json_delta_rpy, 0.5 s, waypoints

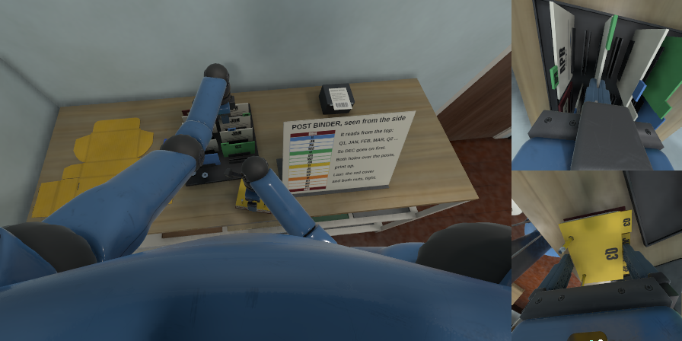R 352 2 46, -1 0 -100, 99 -17 -1, 93. L 656 121 87, 0 -1 -100, -99 -14 0, 3. Base. Head 0 66. Camera 90 0 855, 41 0 -91, 0 -100 0

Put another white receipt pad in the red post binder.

{"right": {"position": {"x": -0.2, "y": 0.1, "z": 13.4}, "rotation": {"roll": 1.5, "pitch": -0.3, "yaw": 1.3}, "grip": 1.00}, "left": {"position": {"x": 0.3, "y": 0.0, "z": 16.3}, "rotation": {"roll": 0.5, "pitch": -0.1, "yaw": 0.5}, "grip": 0.00}, "base": {"forward": 0.4, "left": 0.2, "turn_left": 0.0}}
